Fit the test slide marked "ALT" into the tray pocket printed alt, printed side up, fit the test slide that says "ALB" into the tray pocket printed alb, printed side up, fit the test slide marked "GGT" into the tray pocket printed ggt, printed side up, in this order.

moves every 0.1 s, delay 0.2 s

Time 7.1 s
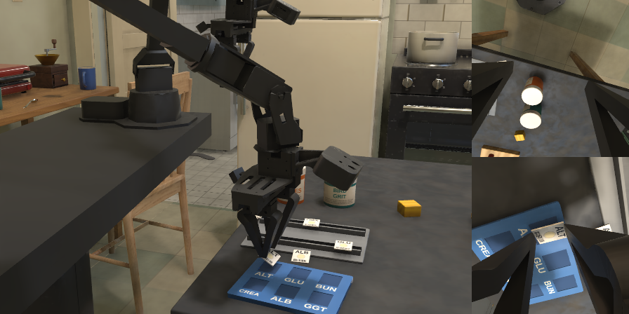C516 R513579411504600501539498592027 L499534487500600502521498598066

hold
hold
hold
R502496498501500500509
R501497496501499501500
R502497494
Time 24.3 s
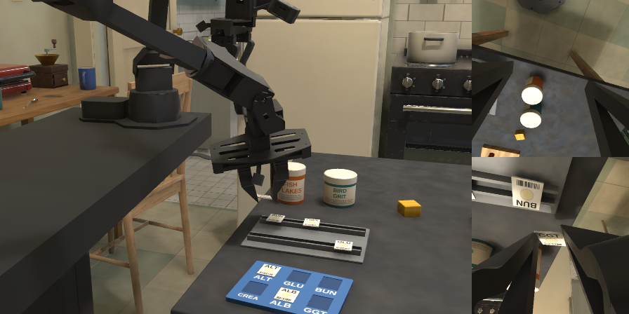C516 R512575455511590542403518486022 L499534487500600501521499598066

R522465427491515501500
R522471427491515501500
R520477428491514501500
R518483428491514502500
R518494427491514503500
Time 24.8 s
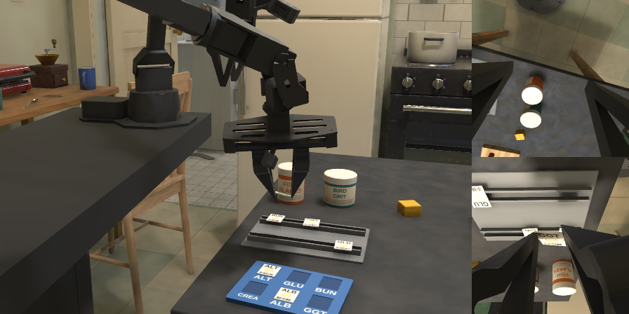C516 R519566428512596527401511504022 L499534487500600501521499598066

R519505427490515503500
R519516431490515503500
R517527439490514503500
R512525458492511503500
R509516477494508501500
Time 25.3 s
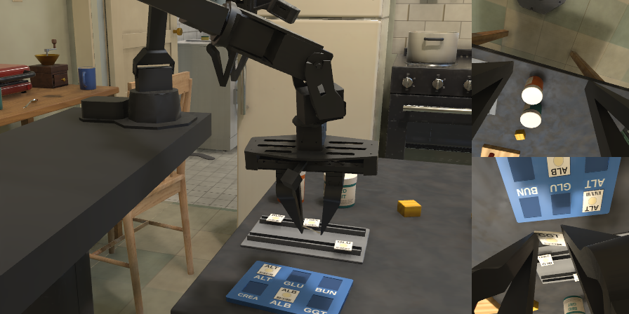C516 R526568399509599511403506524022 L499534487500600501521499598066

R506506492496505500500
hold
hold
hold
R501494502501500499507
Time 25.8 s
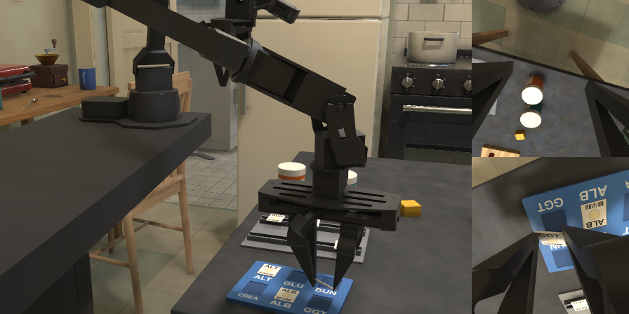C516 R527578388505600501406504535022 L499534487500600501521499598066

R498495501502500500500
R497497501503500500500
R497499500504500500500
R500499500504501498500
R502499499503501497500
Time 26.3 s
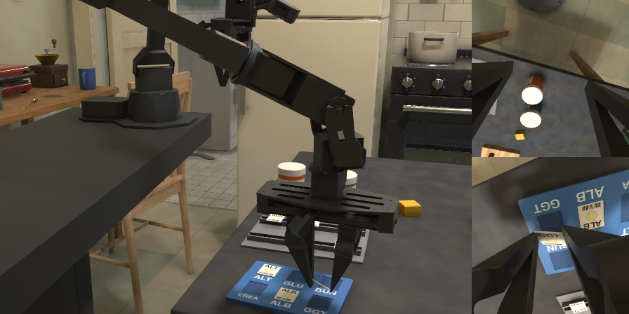C516 R526578388503600502406502534023 L499534487500600501521499598066

hold
hold
hold
R504493500502502497509
R505494500502504496500
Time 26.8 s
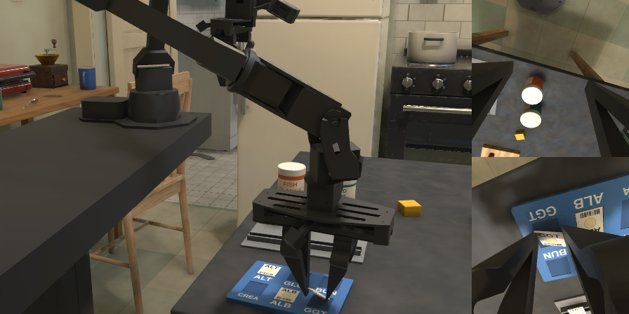C516 R525581388503600504406502535023 L499534487500600501521499598066

R506494500502504496500
R507493500502503495509
R507492502502502495500
R507492504502501495509
R506491504
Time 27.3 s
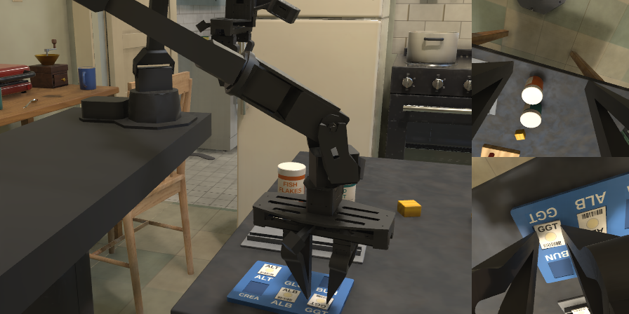C516 R526582388505600505407503537021 L499534487500600501521499598066

R505491504501500496497
R504491503501500497496
R503490503
R503490503501500498497
hold
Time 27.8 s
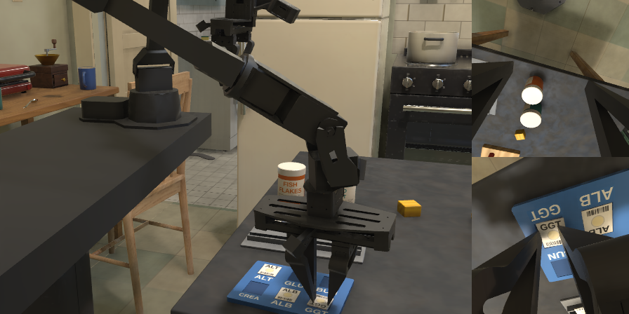C516 R527583388508600506408505538016 L499534487500600501521499598066

R503490503501500498497
R505490501 L501492499498500499500
R505490501501500497497
hold
R505490501501500497497
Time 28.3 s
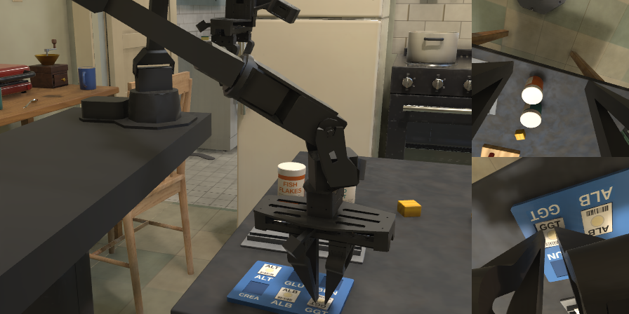C516 R527583388508600506408505538010 L499534487500600501521499598066

hold
R504490501500500498533
hold
hold
hold
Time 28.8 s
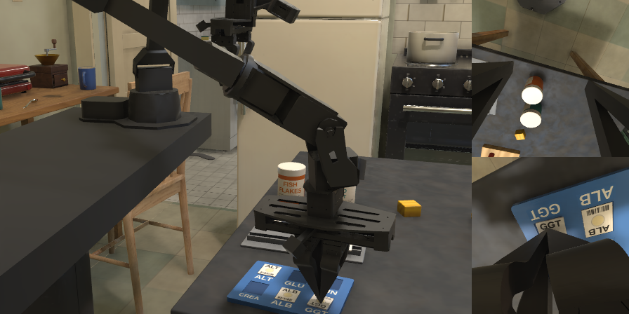C516 R527583388508599506408505538007 L499534487500600501521499598066

R504491501502499498500
R503494501505498498500
R502496501507497498500
R502496499
hold
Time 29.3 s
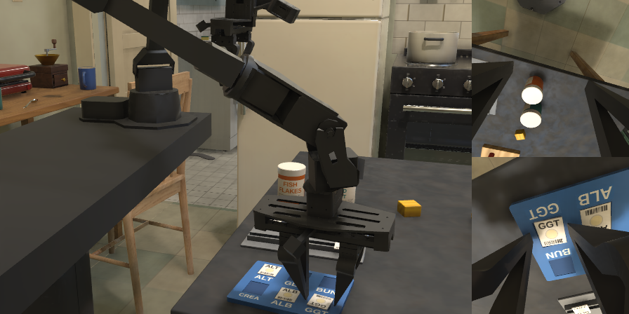C516 R527583389507599508407504537033 L499534487500600501521499598066

hold
R503493499501500498495
hold
hold
hold
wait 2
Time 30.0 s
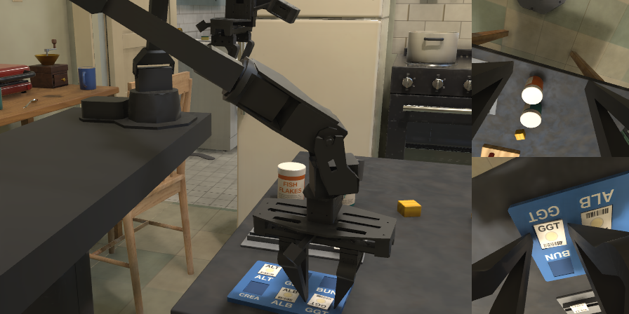C516 R526583389507599512406503535033 L499534487500600501521499598066

hold
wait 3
R502493499501501498504
hold
hold
hold
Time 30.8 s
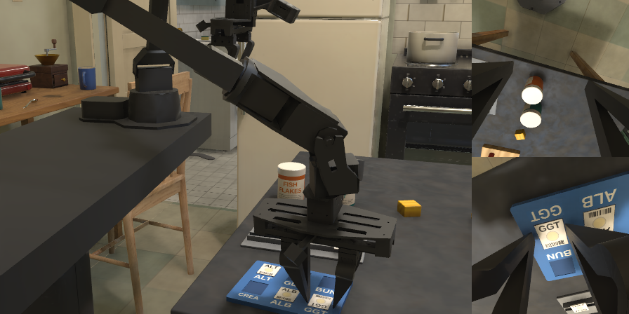C516 R527583389508599512406503535032 L499534487500600501521499598066

R502492499
R502487499
R503480499500500498508
R505471501500500497500
R505457502499500496515
R503435502498501494500
R495417500498501495503
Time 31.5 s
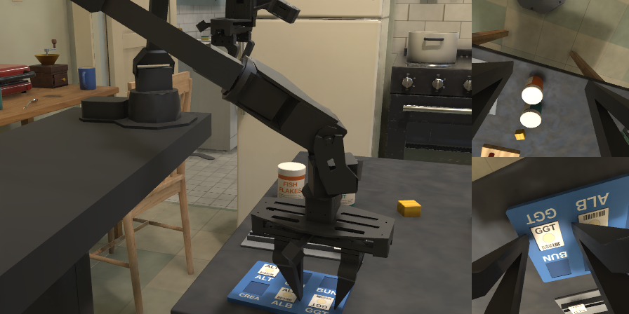C516 R525583388506599512406501535047 L499534487500600501521499598066

R480413497497500496500
R467422493497500498500
R461443491497500498500
R464462492498500498500
R476476495
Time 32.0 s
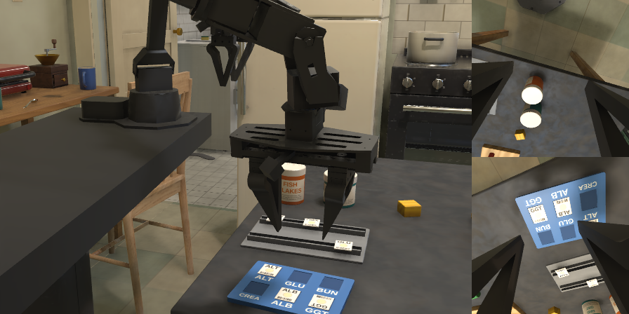C516 R518559386507600507407503536050 L499534487500600501521499598066

hold
hold
hold
hold
hold
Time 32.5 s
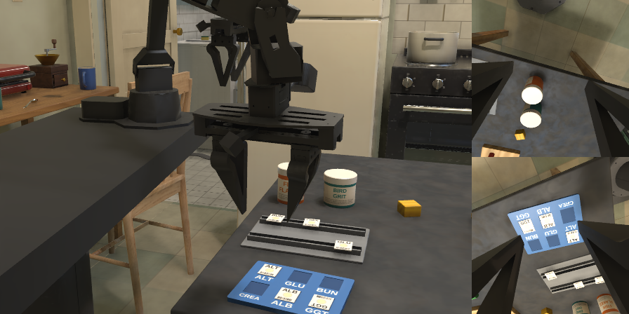C516 R510555384505600505407503536050 L499534487500600501521499598066

hold
hold
hold
hold
hold
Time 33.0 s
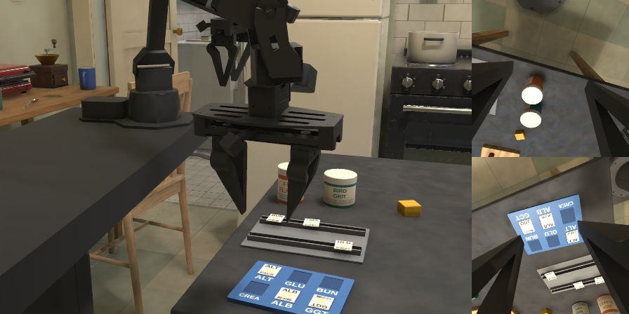C516 R510555384505600505407503536050 L499534487500600501521499598066

hold
